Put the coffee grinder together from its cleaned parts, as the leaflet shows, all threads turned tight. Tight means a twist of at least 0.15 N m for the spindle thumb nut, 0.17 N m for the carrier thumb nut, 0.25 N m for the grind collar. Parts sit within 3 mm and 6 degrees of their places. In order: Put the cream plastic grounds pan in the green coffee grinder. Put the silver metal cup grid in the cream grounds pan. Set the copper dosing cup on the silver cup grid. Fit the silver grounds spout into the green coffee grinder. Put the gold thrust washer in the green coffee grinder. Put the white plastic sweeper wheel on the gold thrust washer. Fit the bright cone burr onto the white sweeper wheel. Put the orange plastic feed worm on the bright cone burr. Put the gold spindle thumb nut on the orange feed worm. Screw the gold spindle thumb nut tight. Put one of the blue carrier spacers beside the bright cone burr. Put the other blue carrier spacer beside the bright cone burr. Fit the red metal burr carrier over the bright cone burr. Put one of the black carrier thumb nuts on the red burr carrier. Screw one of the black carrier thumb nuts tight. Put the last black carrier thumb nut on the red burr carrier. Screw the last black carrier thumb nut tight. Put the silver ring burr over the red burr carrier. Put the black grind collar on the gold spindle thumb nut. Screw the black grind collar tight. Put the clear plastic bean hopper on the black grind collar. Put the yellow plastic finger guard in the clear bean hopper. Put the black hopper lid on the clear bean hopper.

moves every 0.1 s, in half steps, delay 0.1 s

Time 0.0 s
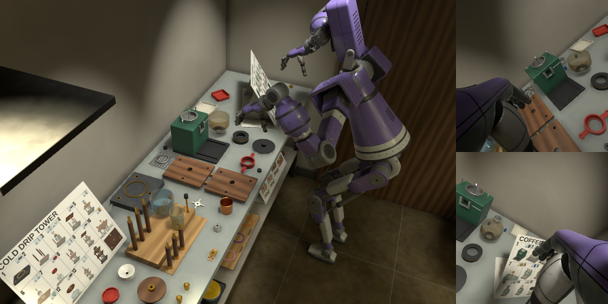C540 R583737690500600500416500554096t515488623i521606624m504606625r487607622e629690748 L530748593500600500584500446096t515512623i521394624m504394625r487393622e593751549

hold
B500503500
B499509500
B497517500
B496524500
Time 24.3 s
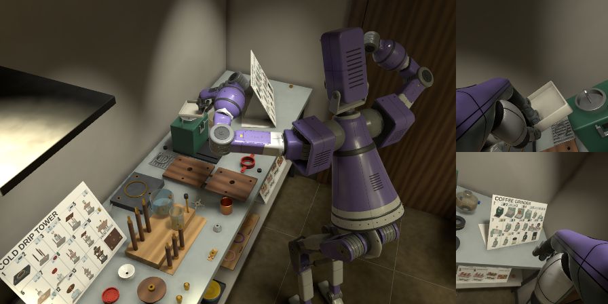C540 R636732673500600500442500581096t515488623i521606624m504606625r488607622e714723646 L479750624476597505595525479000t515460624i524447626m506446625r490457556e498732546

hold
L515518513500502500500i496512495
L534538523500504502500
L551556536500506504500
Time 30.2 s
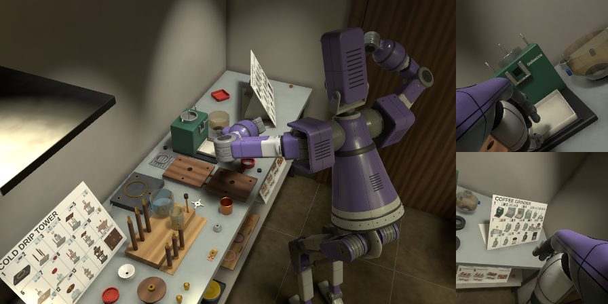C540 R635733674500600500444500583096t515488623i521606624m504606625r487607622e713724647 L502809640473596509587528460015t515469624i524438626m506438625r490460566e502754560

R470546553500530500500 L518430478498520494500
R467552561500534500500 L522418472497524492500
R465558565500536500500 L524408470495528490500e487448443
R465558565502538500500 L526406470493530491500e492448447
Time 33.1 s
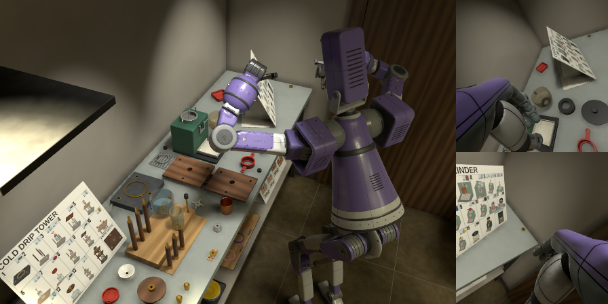C540 R620757702500600500495500600096t515488623i521606624m504606625r488605622e693728660 L525732615500600500531500405015t515468624i524438626m506438625r490460566e499724537

Rm502500500r502437471
Ri502500500r502445450
Rr503470453
Rr501494471
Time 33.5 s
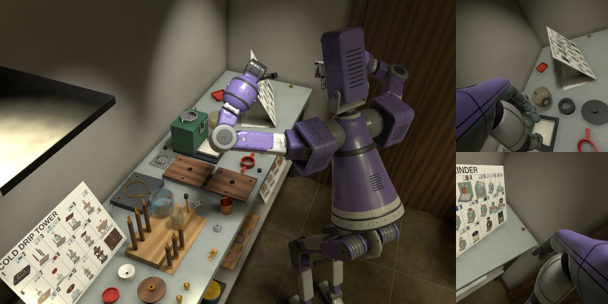C540 R620757702500600500495500600096t515488623i524605624m506606625r490540578e693728660 L525732615500600500531500405015t515468624i524438626m506438625r490460566e499724537

Rr500500490
Rr500501495
B501501501
B501504505
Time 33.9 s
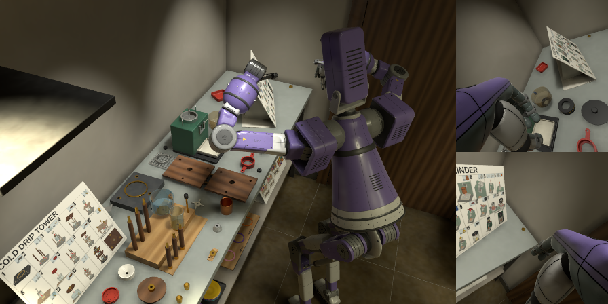C540 R620757702500600500494500600096t515488623i524605624m506606625r490540566e693728660 L524732615500600500532500405015t515468624i524438626m506438625r490460566e499724537

B502507510
B503512515
B505516520
L498502500 B506520526
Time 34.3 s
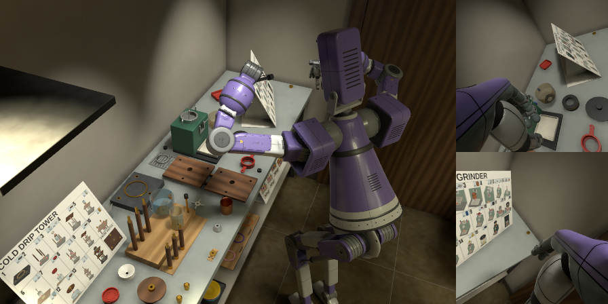C540 R606757700500600500489500599096t515488623i524605624m506606625r490540566e683728662 L515732608500600500536500407015t515468624i524438626m506438625r490460566e495724531

B506523530
B507526534
B507529538
B508532542
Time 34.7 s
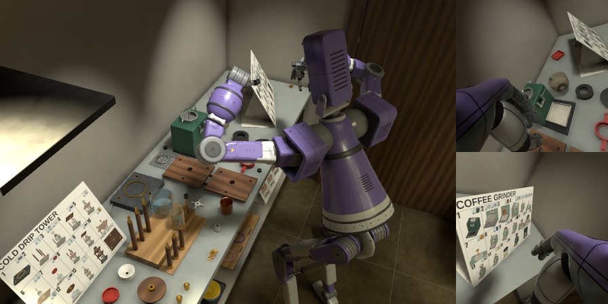C540 R583757695500600500480501598096t515488623i524605624m506606625r490540566e660728664 L500732595500600500545500411015t515468624i524438626m506438625r490460566e486724515

B508533544
B509535546
B509537548
B510539550
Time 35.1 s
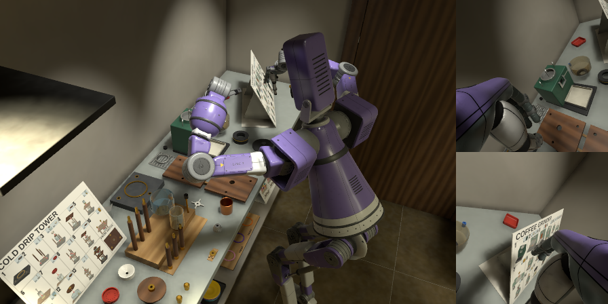C540 R548757684500600499467501594096t515488623i524605624m506606625r490540566e629728664 L480732574500600500557500418015t515468624i524438626m506438625r490460566e477724492

B510539551
B510538550
B509538550
B509538549
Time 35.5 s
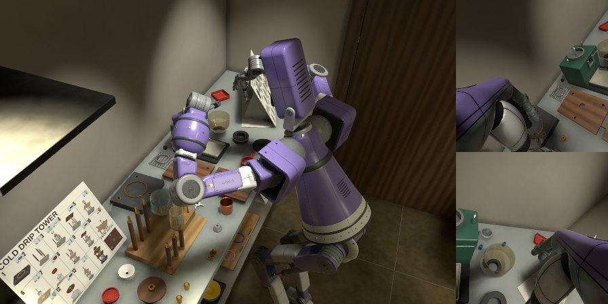C540 R511757665500600500453501588096t515488623i524605624m506606625r490540566e595728658 L461732546500600500569500427015t515468624i524438626m506438625r490460566e471724465

B509536547
B509535546
B508532542
B508530539
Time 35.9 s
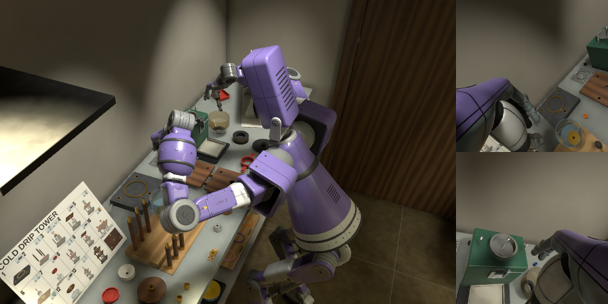C540 R481757644501600500441501581096t515488623i524605624m506606625r490540566e565728649 L448732519500600500578500438015t515468624i524438626m506438625r490460566e469724440

B507528536
B506524532
B506521528
B505517522
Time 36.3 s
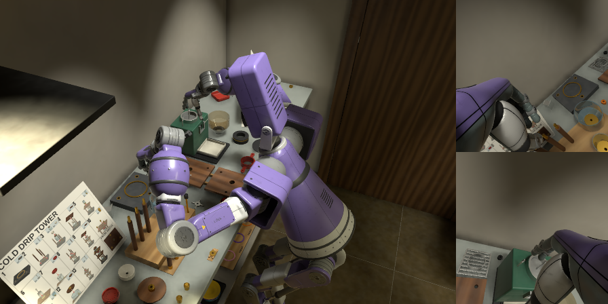C540 R461757626501600500433500574096t515488623i524605624m506606625r490540566e544728639 L441732498500600500584500446015t515468624i524438626m506438625r490460566e470724422

B504514517
B503510513
B501505508
hold
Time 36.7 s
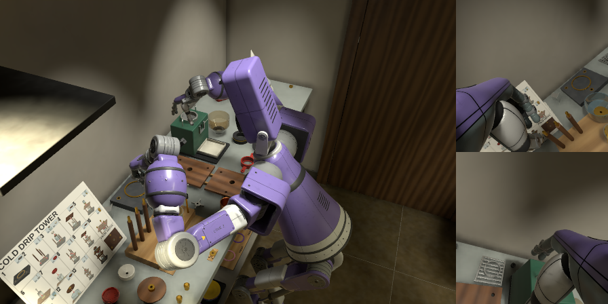C540 R454757618501600500430500572096t515488623i524605624m506606625r490540566e536728635 L438732490500600500586500449015t515468624i524438626m506438625r490460566e471724415

hold
hold
hold
hold
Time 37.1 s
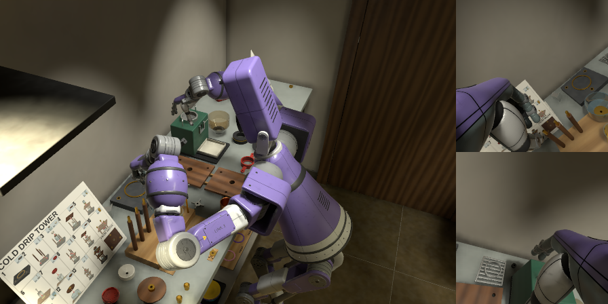C540 R454757619500600500430500572096t515488623i524605624m506606625r490540566e536728635 L439732490500600500586500449015t515468624i524438626m506438625r490460566e471724415

hold
hold
R488518505500506500500t500504501i500493501m500496500
R473540512500514500500t500509501i500492501m500490500
R459560517500522500500t500511501i500493501m500489500
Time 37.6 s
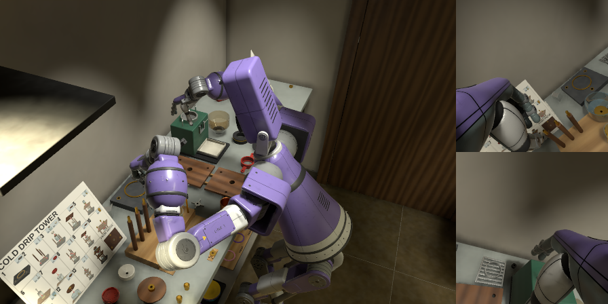C540 R452760619500600500433501574096t515490624i524601625m506604625r490540566e534730634 L439732490500600500586500449015t515468624i524438626m506438625r490460566e471724415

R450572520500528500500t500506500i500495500m500495500
R446578523500530502500t500501500i500499500
R446580523502530502500t500508501i500494500m500496500r500500499e448526474
R448578522502530500500t500501500i500499500m500498500r501500500
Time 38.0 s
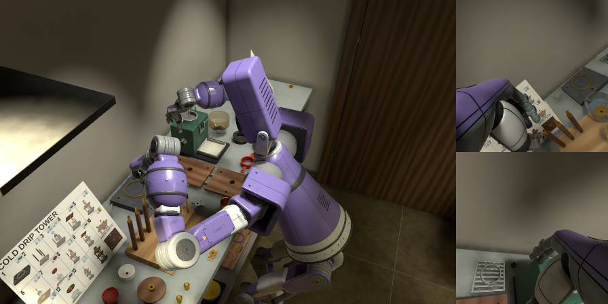C540 R441776624501600499449501586084t515498624i524596625m506597625r490540566e523736630 L439732490500600500586500449015t515468624i524438626m506438625r490460566e471724415

R448576522500530502500r500500501
R446580525500530502500r500500501
R446582525502530502500
R455584520502524502500
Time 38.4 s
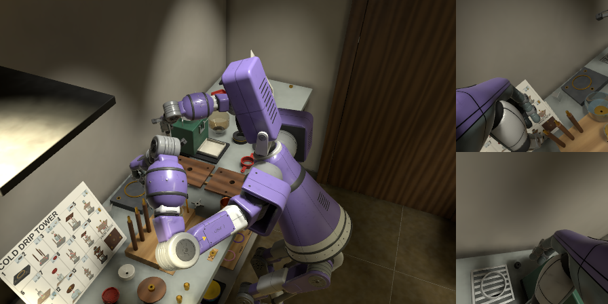C540 R430793629501600499470501595080t515499624i524594626m506595625r490540567e510744620 L439732490500600500586500449015t515468624i524438626m506438625r490460566e471724415

R465590513502520502500
R479588508502512502500e468534458
R490582503
R496562502
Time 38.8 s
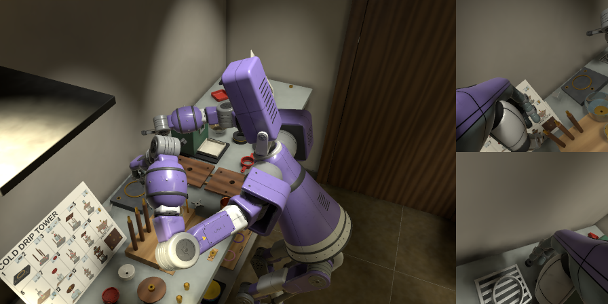C540 R424811632500600500482500598080t515499624i524594626m506595625r490540567e503752611 L439732490500600500586500449015t515468624i524438626m506438625r490460566e471724415

R500546500
R500522500
hold
hold
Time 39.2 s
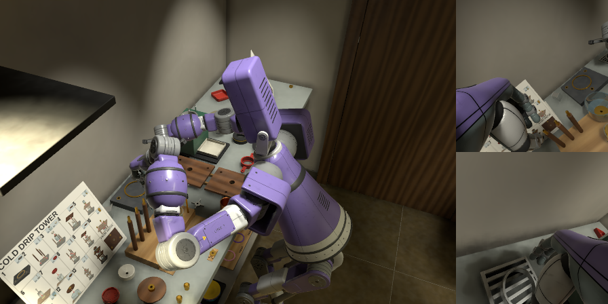C540 R423820632500600500481500598080t515499624i524594626m506595625r490540567e503755610 L439732490500600500586500449015t515468624i524438626m506438625r490460566e471724415

hold
R500516500
R498532500t500504500i500498500m500497500
R500536500t500506500i500496500m500495500
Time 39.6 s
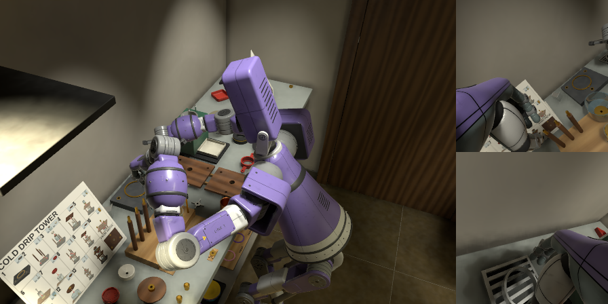C540 R423823632500600500481500598079t515500624i524594626m506594625r490540567e502757608 L439732490500600500586500449015t515468624i524438626m506438625r490460566e471724415

R500530500t500506500i500496500
R500518500t500506500i500496500m500495500
Rt500506500i500496500m500495500
Ri500496500m501495500
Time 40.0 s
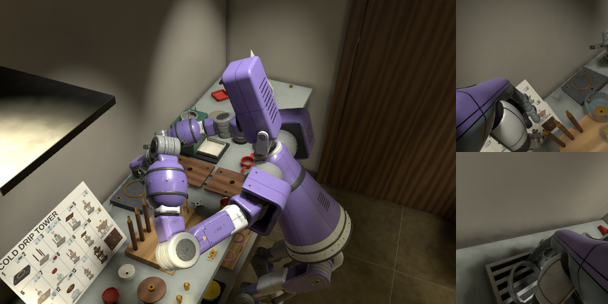C540 R423827632500600500481500598067t515507624i524589626m506589625r490540567e502759607 L439732490500600500586500449015t515468624i524438626m506438625r490460566e471724415

Rt499500500i500496500m500495500
Ri500495500m500495500
Rt500499500m500495500
Ri500495500m500495500
Rt500502500i500499500m500500501
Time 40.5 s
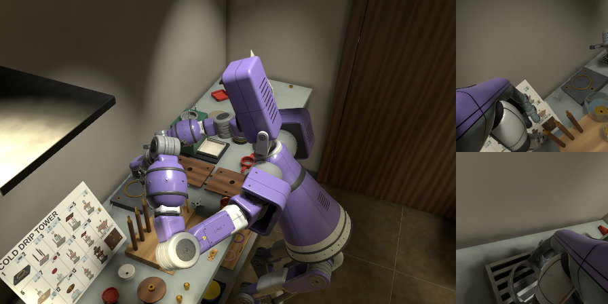C540 R423827632500600500481500598062t515506624i524583626m506583625r490540567e502759607 L439732490500600500586500449015t515468624i524438626m506438625r490460566e471724415

Rt500509500i500498500m500499500r500500498
Rt500515500i499496500m500497500r500500497
R500500500t501517499i499494499m500494499
R500486500r500500497
R500466500i500492500m500492499r500500497
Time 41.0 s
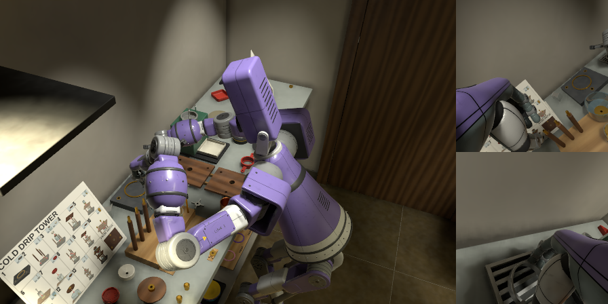C540 R423827632500600500481500598060t515509624i524583625m506584625r490540564e502758607 L439732490500600500586500449015t515468624i524438626m506438625r490460566e471724415

R500438500
R500420500r500500497e506458526
R500408502e506450524
R500402500t500515499i499492499r500501497e506452520
